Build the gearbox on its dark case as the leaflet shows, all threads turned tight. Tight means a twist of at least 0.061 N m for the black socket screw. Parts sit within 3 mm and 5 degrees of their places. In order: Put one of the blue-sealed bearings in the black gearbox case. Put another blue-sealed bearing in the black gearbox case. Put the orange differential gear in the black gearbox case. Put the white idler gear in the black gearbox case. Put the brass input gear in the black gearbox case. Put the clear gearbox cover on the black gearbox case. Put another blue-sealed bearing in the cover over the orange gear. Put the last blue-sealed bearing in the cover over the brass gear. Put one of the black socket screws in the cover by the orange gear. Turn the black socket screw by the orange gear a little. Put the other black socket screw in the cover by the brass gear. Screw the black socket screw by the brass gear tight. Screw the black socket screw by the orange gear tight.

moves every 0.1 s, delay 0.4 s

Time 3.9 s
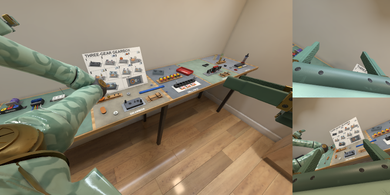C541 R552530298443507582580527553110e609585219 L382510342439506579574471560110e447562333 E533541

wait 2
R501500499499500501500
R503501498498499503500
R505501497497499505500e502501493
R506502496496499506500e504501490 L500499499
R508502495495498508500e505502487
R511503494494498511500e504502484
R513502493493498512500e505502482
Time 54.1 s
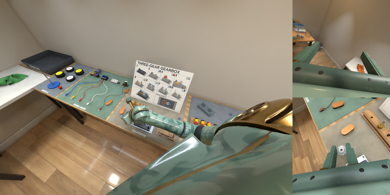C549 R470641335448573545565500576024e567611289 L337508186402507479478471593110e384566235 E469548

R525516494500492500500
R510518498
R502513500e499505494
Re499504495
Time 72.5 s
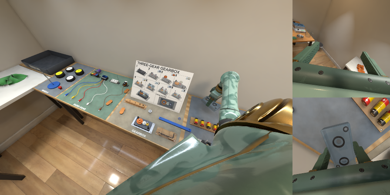C549 R616640356500600500413500450058e589601291 L337508186402506479478471593110e384566235 E469548

Re536470490
Re533466494
Re529464498
R501499499e525463501
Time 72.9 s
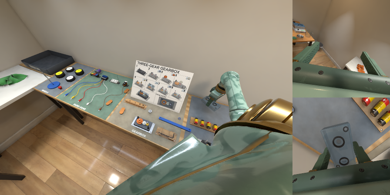C549 R616640356500600500414501450058e599596287 L337508186402506479478471593110e384566235 E469548

Re519468503
hold
hold
hold
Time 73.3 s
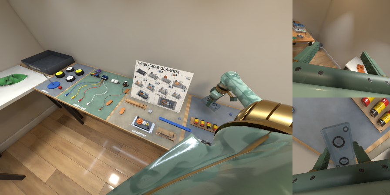C549 R616640356500600500414501450058e613583284 L337508186402506479478471593110e384566235 E469548

R499500499499500500500
R496498497499497500500
R493496496500493500500
R488496493500488500500
R483497490500484500500
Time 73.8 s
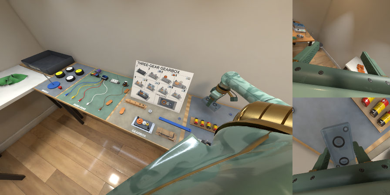C549 R616640356500600501414500450058e618574284 L337508186402506479478471593110e384566235 E469548

R481499489500481500500
R481500489500481501500
R480500488500481501500
R480499488500481501500
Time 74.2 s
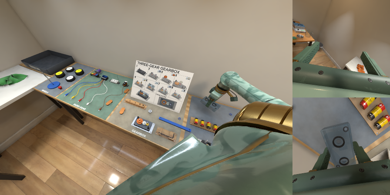C549 R613639355500600500419500441058e618574283 L337508186402506479478471593110e384566235 E469548

R480499489500481500500
R480500489500481500500
R480500489500481500500
R480500490500481501500
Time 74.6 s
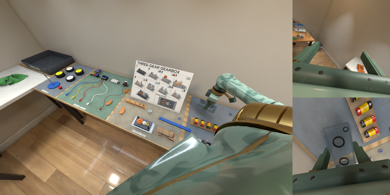C549 R605639350500600500438500421058e619575279 L337508186402506479478471593110e384566235 E469548

R480500491500481501500
R480500492500481500500
R479499492500481500500
R479499493500481501500
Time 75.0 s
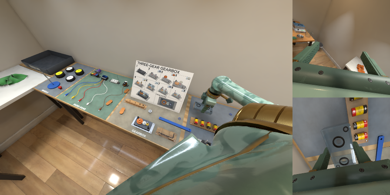C549 R596639345500600500463500407058e619576277 L337508186402506479478471593110e384566235 E469548

R479499493500481501500
R479500493500481500500e497503505
R479500494500481500500e497503506
R479499495500481501500e497502507
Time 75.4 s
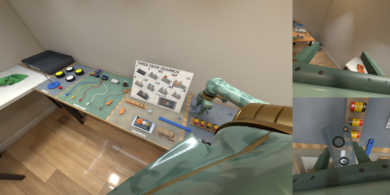C549 R587639342500600500491500400058e619576277 L337508186402506479478471593110e384566235 E469548

R479499495500481501500e497500508
R479500495500481500500e497501509
R479500494500481500500e496501510
R479500495500481501500e495502510
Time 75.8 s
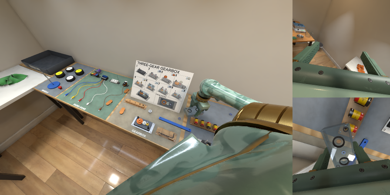C549 R578639339500600500519500402058e618576279 L337508186402506479478471593110e384566235 E469548

R478499496500481501500e495501511
R479499496500481500500e494503511
R479499496500481500500
R478500496500481501500
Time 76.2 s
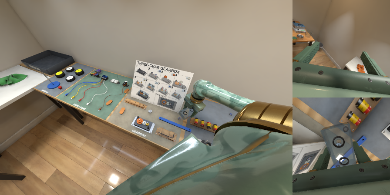C549 R569639337500600500546500411058e617577283 L337508186402506479478471593110e384566235 E469548

R478500496500481501500
R478499496500481501500
R478499497500481500500
R478500497500481500500e486513508
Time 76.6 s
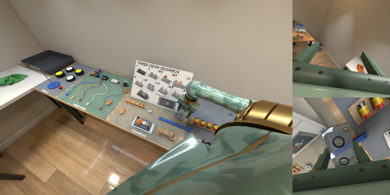C549 R560639335500600499569499428058e614578288 L337508186402506479478471593110e384566235 E469548

R478500497500481501500
R478499497500481501500
R478499497501481501500
R478500497500481501500
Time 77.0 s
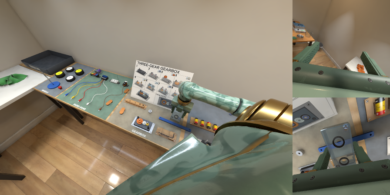C549 R551639334500600499587499450058e610580293 L337508186402506479478471593110e384566235 E469548

R478500497500481501500
R479499497500481500500e483513506
R479499497501481500500
R478500497500481501500
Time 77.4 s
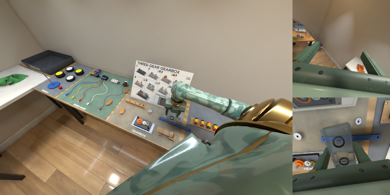C549 R541640333500600499597500477058e604586296 L337508186402506479478471593110e384566235 E469548

R478500497500481501500
R478499497500481500500
R479499497500482500500
R479500497500481501500
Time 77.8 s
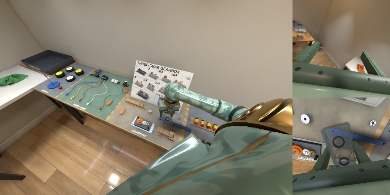C549 R532639332500600500600500505058e596591299 L337508186402506479478471593110e384566235 E469548

R478500496501481501500e480510503
R478499497501481500500e479510503
R478499497500481500500
R479500497500481500500
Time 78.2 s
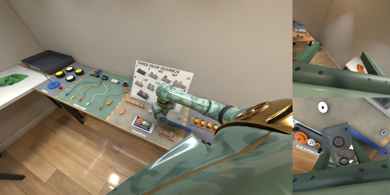C549 R523640331500600499595500532058e589594303 L337508186402506479478471593110e384566235 E469548

R479500497500481501500
R478499497500481501500
R478500497500481501500
R479501497501481500500e478506500
